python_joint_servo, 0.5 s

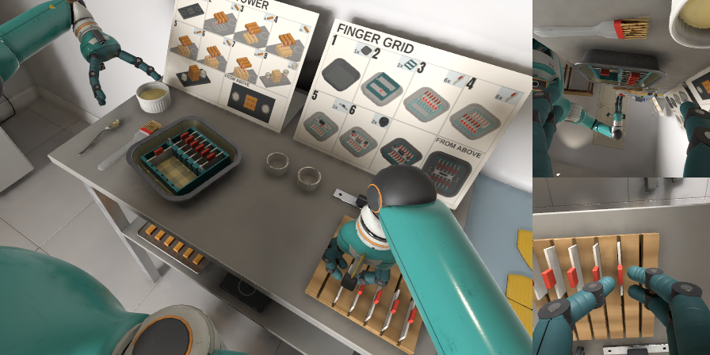R joints 111 131 -71 130 114 -89 -49, 319 -424 70, 0 1 -100, 25 97 1, 13, tips 0 -15 146, 12 15 147, -12 15 147. L joints 119 50 -84 28 -21 112 -7, 604 165 123, -41 -77 -49, 90 -44 -5, 126, tips 0 75 146, 12 -73 146, -12 -73 146. Torso joints 340. Camera 68 -328 594, 61 15 -78, 29 -96 4
right.servo_j([1.933, 2.290, -1.240, 2.272, 1.985, -1.559, -0.854])
right.gripper.move(0.013)
right.move_thumb(0.000, -0.015, 0.146)
right.move_index(0.012, 0.015, 0.147)
right.move_middle(-0.012, 0.015, 0.147)
left.servo_j([2.080, 0.881, -1.467, 0.495, -0.367, 1.950, -0.118])
left.gripper.move(0.126)
left.move_thumb(0.000, 0.075, 0.146)
left.move_index(0.012, -0.073, 0.146)
left.move_middle(-0.012, -0.073, 0.146)
torso.move(0.340)

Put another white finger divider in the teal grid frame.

right.servo_j([1.908, 2.295, -1.278, 2.293, 1.954, -1.501, -0.860])
right.gripper.move(0.000)
right.move_thumb(0.000, -0.008, 0.146)
right.move_index(0.012, 0.006, 0.147)
right.move_middle(-0.012, 0.006, 0.147)
left.servo_j([2.080, 0.880, -1.467, 0.494, -0.367, 1.950, -0.119])
